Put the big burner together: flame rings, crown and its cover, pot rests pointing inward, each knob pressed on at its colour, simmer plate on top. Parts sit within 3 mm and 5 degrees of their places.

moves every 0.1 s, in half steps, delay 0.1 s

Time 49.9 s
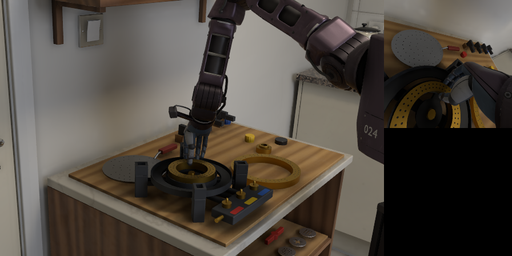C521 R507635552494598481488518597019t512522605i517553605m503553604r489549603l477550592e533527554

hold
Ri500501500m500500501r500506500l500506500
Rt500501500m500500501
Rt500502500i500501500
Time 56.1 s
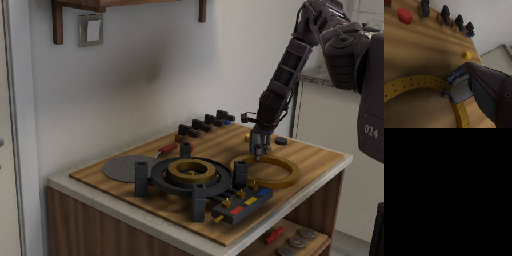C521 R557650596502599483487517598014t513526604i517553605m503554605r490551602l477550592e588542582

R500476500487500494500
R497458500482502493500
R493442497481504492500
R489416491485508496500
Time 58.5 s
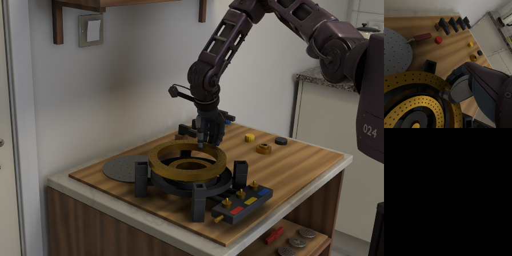C521 R515629560493596472536529589015t514526604i516553604m503553605r490548601l477550592e551528569

R500506497
R503498497497500503500
R503496497
R501494498496500502500
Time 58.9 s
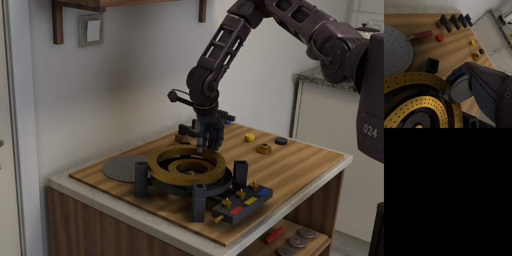C521 R515631560493596471536529588015t514526604i516553604m503553605r490548601l477550592e550531570

Rt501542472
R501496498495500503500
R503496497
hold
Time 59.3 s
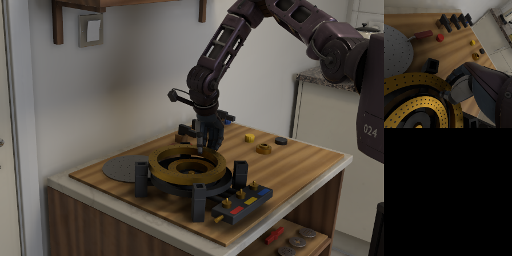C521 R515631560492595470536530588015t512526604i516553604m503553605r490549601l477550592e550531570

hold
hold
hold
R503496497
hold
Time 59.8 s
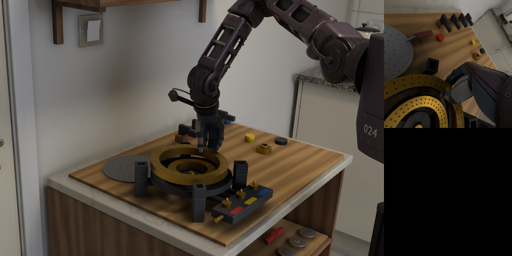C521 R515631560492595470536531588015t511526604i517553604m503554605r490550601l477550592e550531570

hold
R504496498497500500500
R507502498497500495500
R510510498496500492500
R508516496496500492500
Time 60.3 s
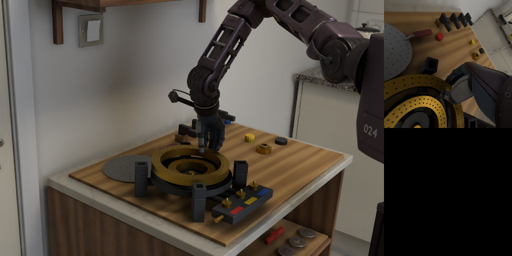C521 R516632560494595470537530588015t511526604i517553604m503554605r490550601l477550592e550531570

R505518497501500496500t501535482i500482493m500489496r500497499
Rt500513496i500494498m500496499r500499500
R503498497t500499500i500501500m500501500r500501500l500501500
Rt500497499i500504500m501503500r500503500l500504500
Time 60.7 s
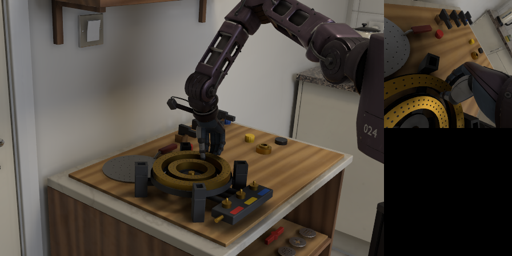C521 R517635560497596472538527588016t511525604i516553604m503554605r489550602l477550592e548535571

Rt500496499i500505500m500505500r500505500l500506500
Rt501495500i500507501m500505500r500507500l500508500
Rt501497501i501508501m500502500l500507500
Ri501502501
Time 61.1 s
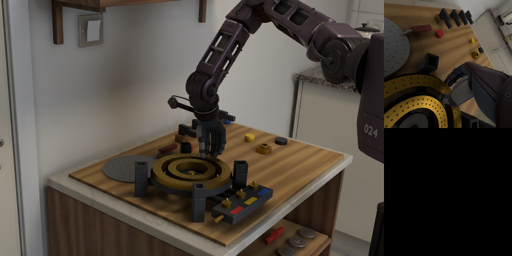C521 R517635560497596471538528588027t512520604i517559605m503559605r489556602l477558592e548535571

Rt501501500i501498500
Rr500501501
R500492497i500498500
R501482498i500499500
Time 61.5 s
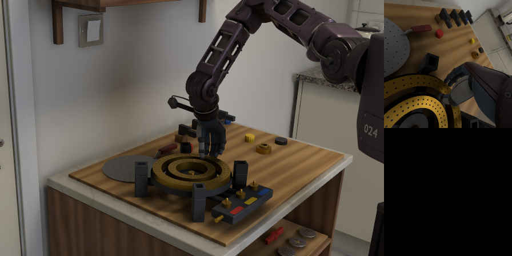C521 R517635560497595470538528588026t513520604i518559605m503559605r489559602l477561592e548535571

R501474498
R501472498
R500480497
R500490497
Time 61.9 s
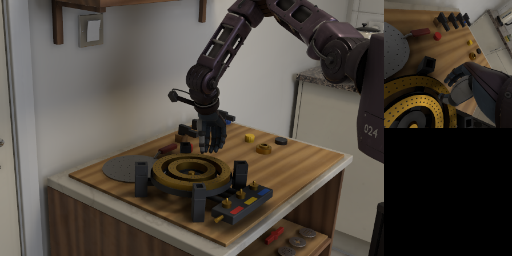C521 R517630560497596471538528588026t513520604i518559605m503559605r489559603l477561592e550531570

hold
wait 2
Rt500497501i500504501m500502500r500499499
Rt500488502i501514502m500509501r501489494l501495499
Rt500477501i502523501m501520502r501478480l504480490
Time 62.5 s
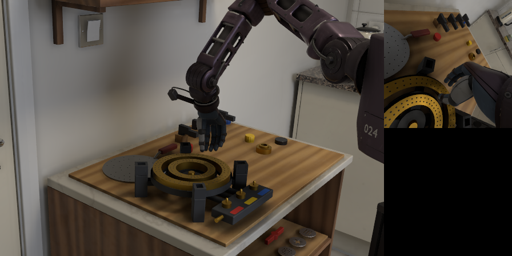C521 R517629560497595470538528588029t513519605i518561606m503560605r489558602l477561592e550530570

Rt500474498i502523498m502526500r502476463l506472474
Rt500481497i501516497m502522499r500486464l503480465
Rr500498477l501492471
Rr501501492l500499486
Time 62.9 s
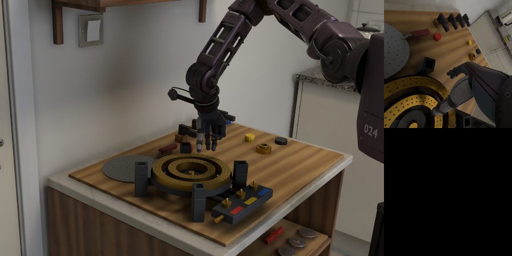C521 R517629560497595470538528588081t513492604i519586605m505587606r491532562l482532561e550530570

Rl501500496
R503498500t500508501i500494501m500494500r501500497l501501496
R511492509505506507500t500514501i500488501m500488500l500501497
R524484522513512516500i500488500
